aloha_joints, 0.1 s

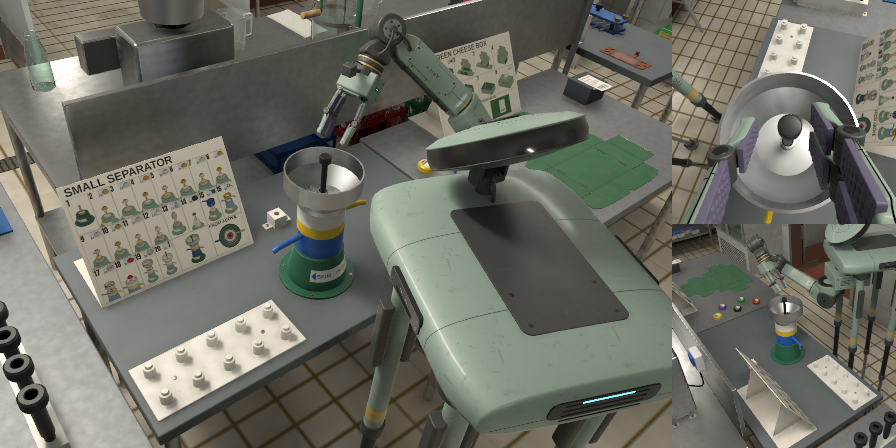R joints 43 110 -48 92 -27 104 -46, 526 153 420, -39 51 -77, 79 61 0, 44. Torso joints 606. Base. Camera -557 498 1130, 72 -24 -65, -26 -96 8
[0.759, 1.925, -0.833, 1.599, -0.465, 1.809, -0.797, 0.36, 0.606, 0.000, 0.000, 0.000]

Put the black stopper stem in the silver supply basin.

[0.805, 1.881, -0.817, 1.580, -0.476, 1.882, -0.834, 0.36, 0.606, 0.000, 0.000, 0.000]
